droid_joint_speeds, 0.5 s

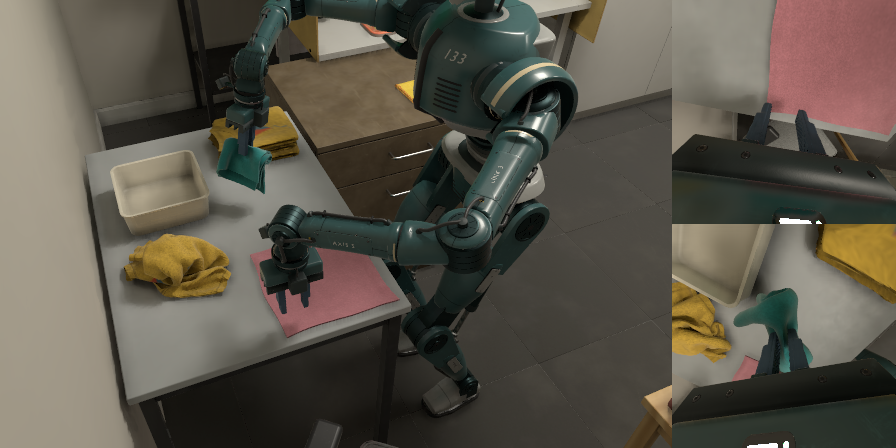R joints 91 44 -95 101 82 -81 107, 498 -189 159, 16 0 -99, -74 -66 -12, 13. L joints 73 38 -84 80 78 -82 -49, 530 222 63, 1 0 -100, -100 1 -1, 35. Torso joints 392. Base. Camera 745 963 988, -28 -68 -68, -92 38 0

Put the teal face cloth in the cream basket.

[-0.03, -0.05, 0.01, -0.39, -0.06, 0.17, 0.23, 0.93, 0.00, 0.00, 0.00, 0.00, 0.00, 0.00, 0.00, 0.68, 0.001, 0.000, 0.000, 0.000]
